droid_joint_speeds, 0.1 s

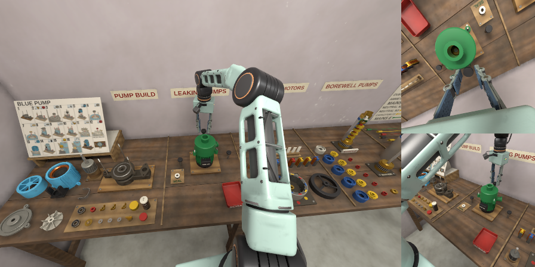R joints 19 55 33 64 -29 69 -146, 662 -27 214, -1 0 -100, 37 93 -1, 38. Torso joints 436. Base. Camera 2 119 779, 73 -14 -66, -19 -98 0

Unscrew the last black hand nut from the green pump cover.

[-0.22, -0.08, -0.45, -0.02, 0.37, -0.06, 1.98, 0.73, 0.000, 0.000, 0.000, 0.00]
